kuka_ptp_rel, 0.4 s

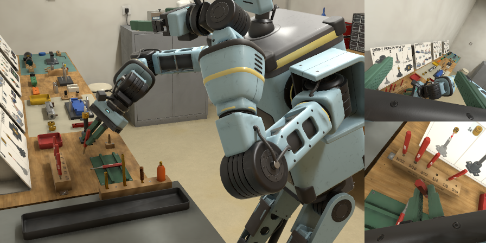R joints 99 48 -85 122 37 -79 34, 553 -191 114, 70 0 -72, 50 -72 48, 11. L joints 94 33 -22 131 -107 68 37, 415 66 495, 50 -86 -7, -85 -51 15, 110. Torso joints 444. Base. Camera 710 1072 618, -32 -88 -34, -94 34 0

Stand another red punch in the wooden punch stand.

R: PTP_REL {A1 -5.26, A2 -0.37, A3 10.18, A4 -9.24, A5 2.73, A6 3.05, A7 24.06}
R: GRIP(0.3)
L: PTP_REL {A1 0.17, A2 0.00, A3 0.04, A4 -0.09, A5 0.09, A6 0.04, A7 -0.02}
